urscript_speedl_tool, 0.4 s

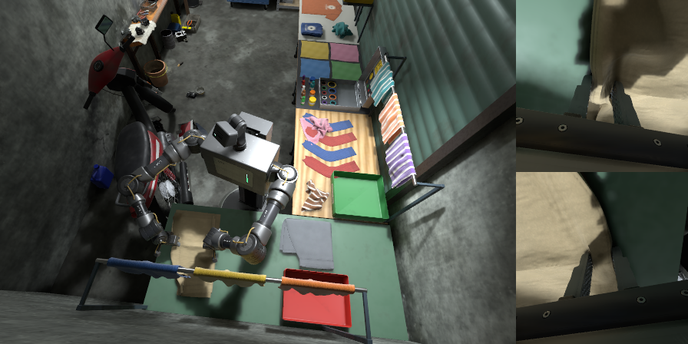R -453 1462 314, 17 99 -2, -98 17 9, 28. L -232 1462 294, -17 99 2, -98 -17 8, 28. Base. Camera 2278, 2 88 48, 100 -2 0

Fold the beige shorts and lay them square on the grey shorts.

speedl(in_tool([0.000, -0.009, 0.004, 0.24, 0.01, 0.00]), a=5) # right
rq_move(218) # right
speedl(in_tool([-0.002, 0.012, 0.004, -0.23, 0.01, 0.00]), a=5) # left
rq_move(219) # left
set_base([0.000, 0.000, 0.000])
